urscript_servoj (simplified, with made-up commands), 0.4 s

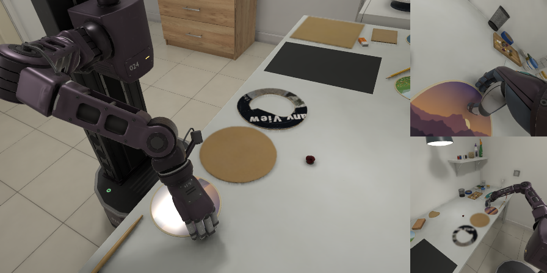R joints -55 130 34 90 -96 44 -120, 567 -333 15, -9 3 -100, 95 -31 -10, 36, tips 13 16 104, 18 66 106, 3 63 105, -10 63 102, -24 65 92. Torso joints 442. Camera 778 -579 547, -43 59 -68, 84 54 -6
servoj([-0.9553, 2.2665, 0.5874, 1.5700, -1.6742, 0.7631, -2.0998])
rq_move(142)
set_thumb([0.013, 0.016, 0.104])
set_index([0.018, 0.066, 0.106])
set_middle([0.003, 0.063, 0.105])
set_ring([-0.010, 0.063, 0.102])
set_little([-0.024, 0.065, 0.092])
set_torso([0.442])

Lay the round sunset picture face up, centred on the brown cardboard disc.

servoj([-0.8522, 2.1791, 0.5409, 1.7991, -1.8194, 0.8293, -1.9376])
rq_move(146)
set_thumb([0.013, 0.017, 0.104])
set_index([0.018, 0.062, 0.106])
